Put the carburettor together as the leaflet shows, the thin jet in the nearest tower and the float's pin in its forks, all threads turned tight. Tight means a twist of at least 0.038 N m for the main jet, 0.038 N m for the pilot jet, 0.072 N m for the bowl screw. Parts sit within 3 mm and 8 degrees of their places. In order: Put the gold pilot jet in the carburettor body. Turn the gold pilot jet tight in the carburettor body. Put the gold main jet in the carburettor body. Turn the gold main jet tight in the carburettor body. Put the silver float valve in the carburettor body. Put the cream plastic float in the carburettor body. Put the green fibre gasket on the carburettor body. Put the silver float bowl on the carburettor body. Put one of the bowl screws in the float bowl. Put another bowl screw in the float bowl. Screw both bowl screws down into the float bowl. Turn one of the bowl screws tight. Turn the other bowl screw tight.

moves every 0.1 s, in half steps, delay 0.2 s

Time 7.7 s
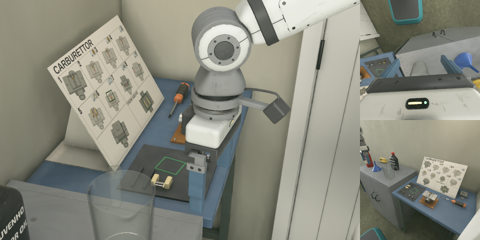C530 R512616392500600500462500408110e598522397

hold
R500500494500496500500
R501500483500488500500
R501500461500474500500
R501500440500460500500
R504500419500446500500
R503500406500436500500
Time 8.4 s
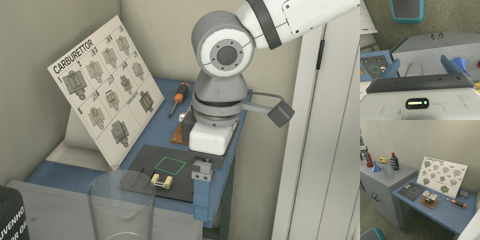C530 R512616385500600500479500402110e598522396

R504498404500436500500
R502498412500440500500
R502500434498454499500
R501500457497470501500
R500500478497484501500
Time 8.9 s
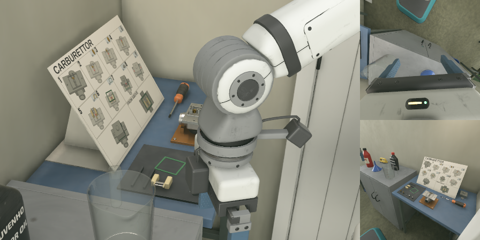C530 R513616362500600501531501405110e594523393

hold
hold
R500500500
B500500497
B500500490
B500500479
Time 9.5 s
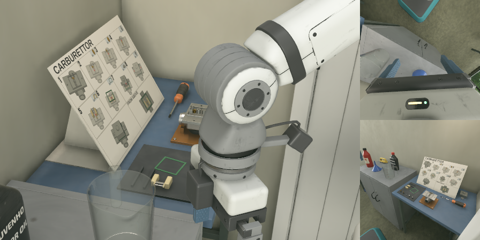C530 R513616359500600500538500407110e594523392

R499500502 B500500465
B500500452
B499500440
B499500428
R499500502 B499500416
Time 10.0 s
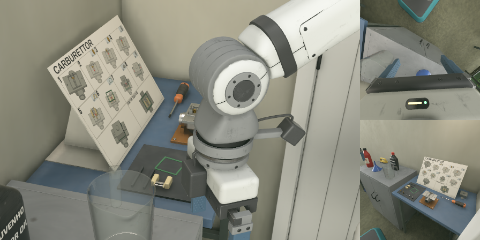C530 R511616367500600500531500405110e594523394

B500499407
B499500396
R501500503 B499500390
R502500501500502500500 B499500382
B500498379
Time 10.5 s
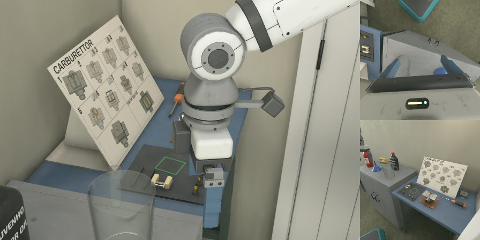C530 R508616391500600500510500400110e595523400

B499499377
B497500376
R499498493 B500496385
B501494390
R501500507 B499498394
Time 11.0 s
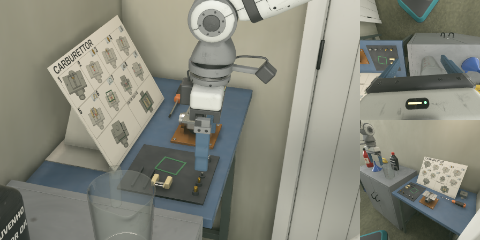C530 R514616427500600500475500403110e599523407

B501496400
B504492415
R506502516 B500497431
R493500486 B498497439
R495500491501498498500 B498493455
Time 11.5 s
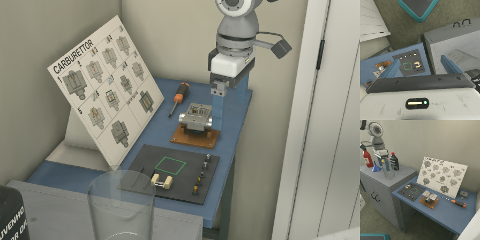C530 R527616456499600500450499413110e603523412

B497493460
R499500497 B496494467
B498492479
B503492485
R499500502 B510492487
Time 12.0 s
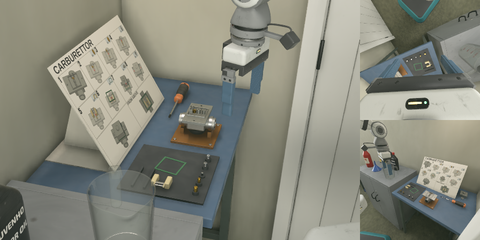C530 R531616462500600500444500417110e604523414

B518493490
B524493495
B531494499
B537495499
B542495497
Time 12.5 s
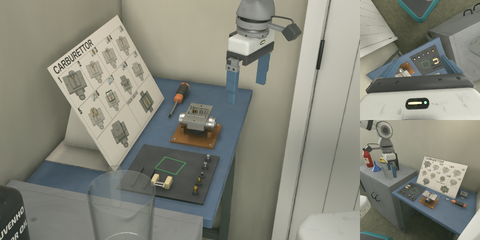C530 R536616478500600500438500421110e604523427

B546496493
B549496490
B551496488
B552496486
B551496485
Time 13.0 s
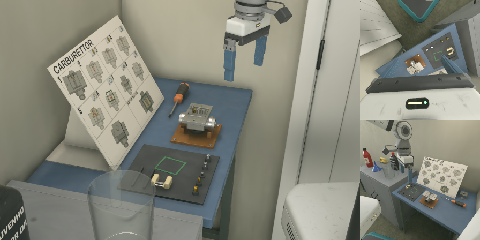C530 R538616507500600500434500425110e603523453

B548496486
B545496487
B541496490
B536496492
B530496495
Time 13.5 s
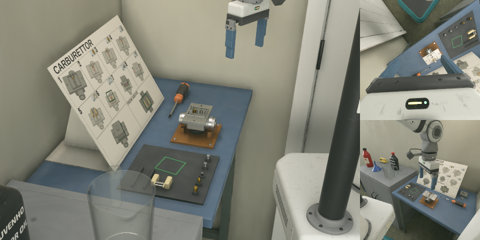C530 R543616541500600500429500430110e604523479

B523496499
B516496503
B508495504
hold
hold
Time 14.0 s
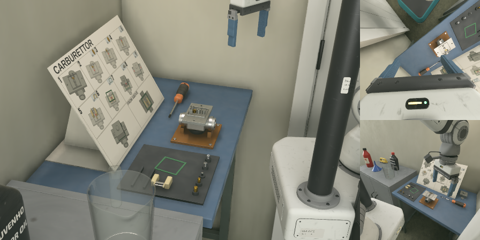C530 R545616554500600500427500432110e605523490

hold
R498500499500500500460 B500500500
R492504488500498500460
R486510472500494500460
R471520445500488500460
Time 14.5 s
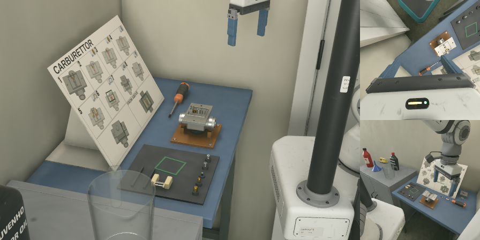C530 R544616554500600500427500431103e604523491

R456530423500484500460
R448536407500480500460
R447538400499478502460
R447538395499478502460
R447540393500478500460
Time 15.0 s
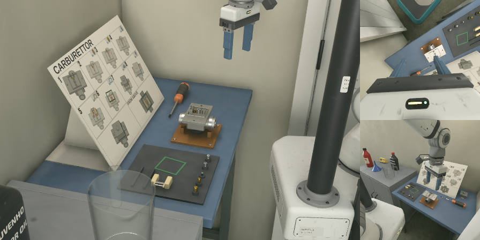C530 R535623536501600500437501422063e604523488

R448542391498478499500
R453540391497478501500
R455540390499478502500
R458540389499476502500
R460542388497476501500
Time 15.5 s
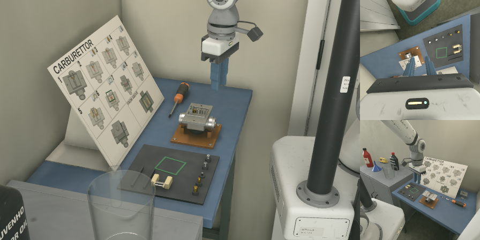C530 R522634507501600501454501411018e596524485

R465542392497478501500
R471550410497484501500
R479558431497488501500
R486564457498492499500
R491564475500494500500
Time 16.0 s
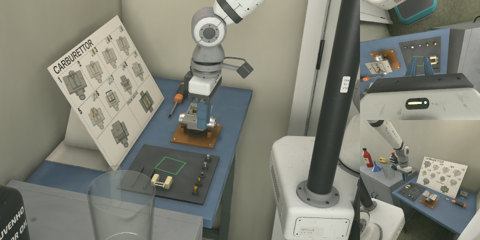C530 R513646481500600500471500404018e583527480

R496554490
R500540496
R500520500
hold
R500500500
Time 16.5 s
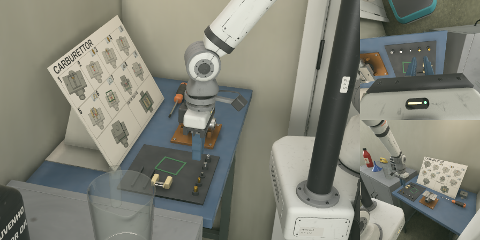C530 R511660476500600500474501403018e573531479

hold
hold
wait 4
R502508501
R502520501
R504540500
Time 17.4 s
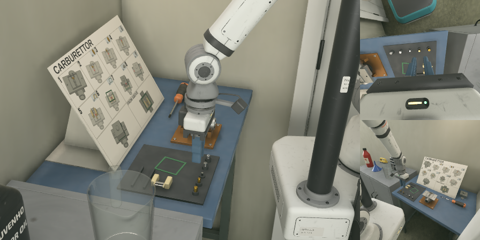C530 R511660476500600500474500403018e573531479

R506554500
R506554500
R504546502
R502534501
R500524500
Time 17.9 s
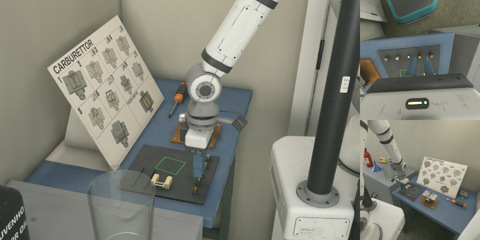C530 R513673476500600500474500403018e564535478

R500512500
hold
hold
R500500500500500500482
hold
hold
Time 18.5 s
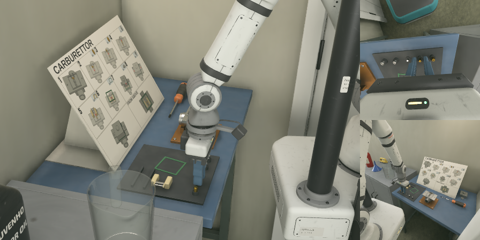C530 R513676476500600500474500403018e561537478

hold
hold
hold
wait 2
R500486500
R501470503500498500500
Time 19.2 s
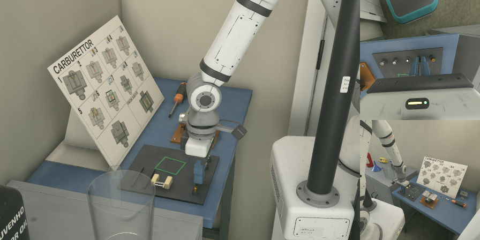C530 R513676476500600500474500403006e561537478

R502444512500486500500
R504428528500468500500
R505434556500440500500
R508454579500414500500
R507470592501400498500
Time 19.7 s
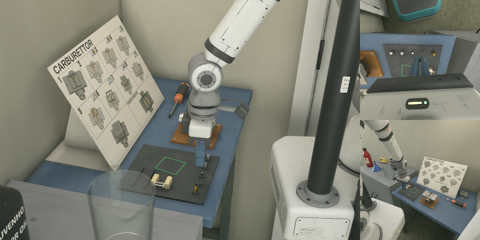C530 R513662482500600500498500400006e572531481

R509476593503396499500
R509480593502394501500
R508480594502394501500
R508480594503396499500
R508480594503396499500
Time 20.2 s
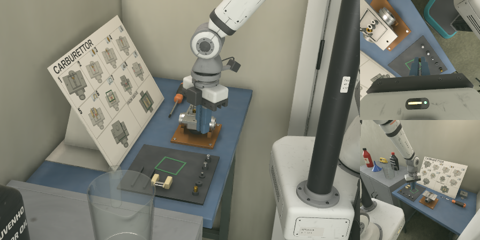C530 R515656506500600499580500440006e578529490

R506480594502394501500
R507484592502398501500
R507494581503410499500
R506506563503426499500
R503518538500454500500
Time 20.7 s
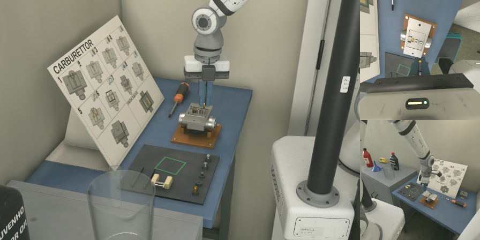C530 R517651530500600500597500526006e579530499

R500524515500482500500
R499518502
hold
hold
hold
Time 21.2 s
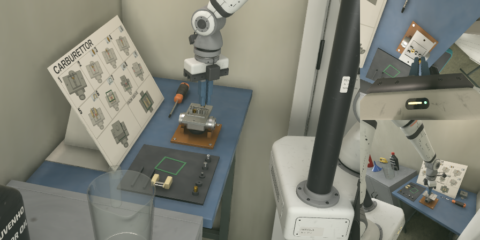C530 R518655535500600500589500545006e576532502

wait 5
R500502500
R499506502
R499508502
R500508500
R500506500
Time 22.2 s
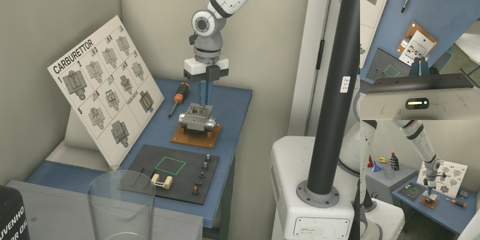C530 R517656535500600500589500545006e576532502

R500506500
R499504502
R502502501
hold
R503500499
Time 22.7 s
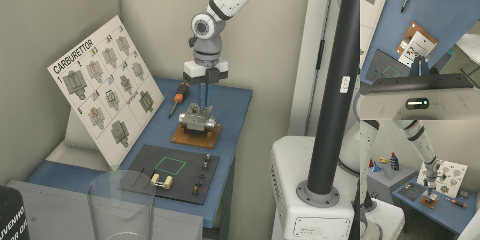C530 R517658535500600500589500545006e575532503

R501500498
hold
R499502497
hold
hold
R500502500
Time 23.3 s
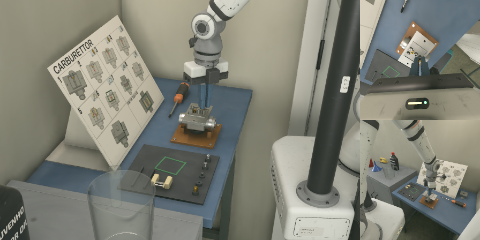C530 R517658535500600500589500545006e575532503

R500504500
R500504500
R501504498
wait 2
R500504500500534500500
R500504500500572500500
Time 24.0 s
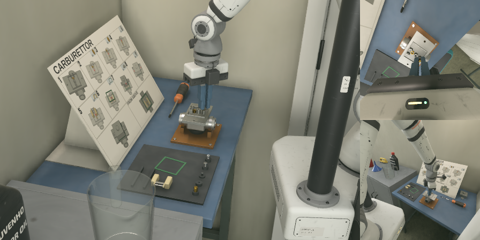C530 R517659535500600500589500545006e574533503

R500504500500600500500
R500504500500614500500
R500504500500620500500
R500504500500622500500
R500504500500622500500
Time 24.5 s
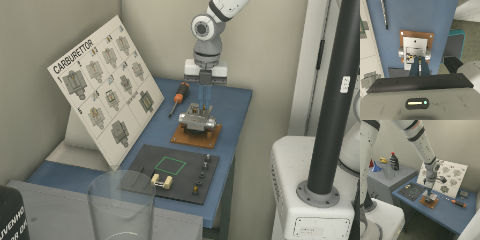C530 R517659535500600500592500460006e574533503

R500504500499622502500
R500504500499622502500
R500504500500622500500
R500504500498622499500
R500504500497622501500
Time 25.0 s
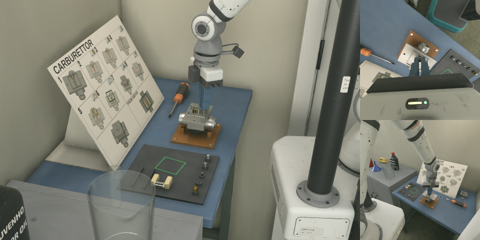C530 R517659535500600500517500401006e574533503

R500504500500624500500
R500504500500624500500
R500504500500622500500
R500504500499622502500
R500504500499622502500
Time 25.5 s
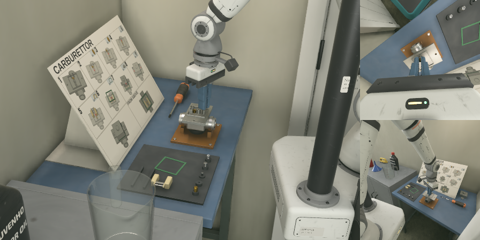C530 R517659536500600500419500441006e574533503

R500504500499622502500
R500504500500622500500
R500504500500622500500
R500504500500622500500
R500504500499620502500
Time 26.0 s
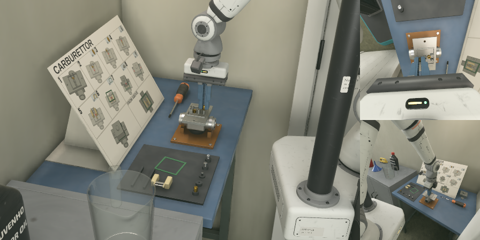C530 R517659536500600500411500546006e574533503

R500504500499608502500
R500504500500590500510
R500504500500554500508
R500504500500522500500
hold
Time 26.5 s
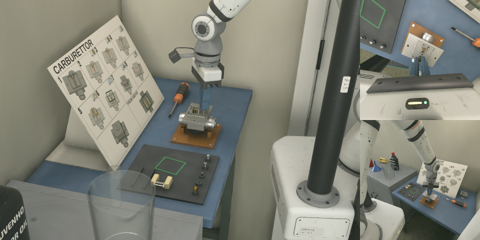C530 R518659535500600500484500599006e574533503

R500498500500494500500
R500498500500464500500
R500500500500432500500
R500500500500404500500
R500500500500386500500
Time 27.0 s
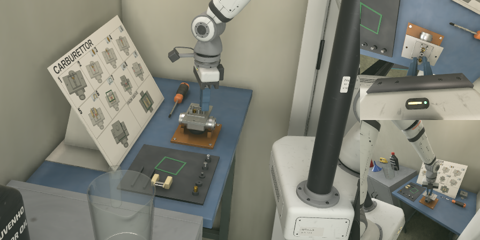C530 R517659535500600500464500593014e574533503

R500500500500380500500
R500500500500380500500
R500500500500380500500
R500500500500378500500
R500500500500378500500
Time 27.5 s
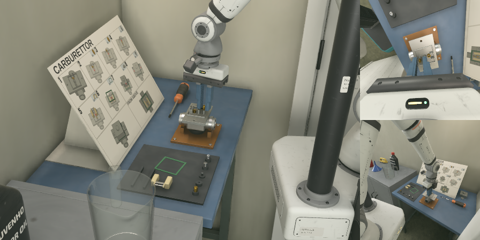C530 R517659535500600500403500524014e574533503

R500498500501380498500
R500498500501380498500
R500500500500378500500
R500500500500378500500
R500500500500380500500
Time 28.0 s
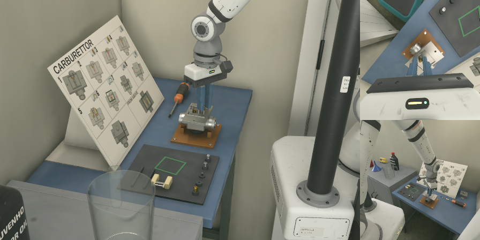C530 R517659535500600500444500417014e574533503

R498500499500380500500
R500500500500378500500
R500500500500378500500
R501500498502380501500
R500500500502380501500
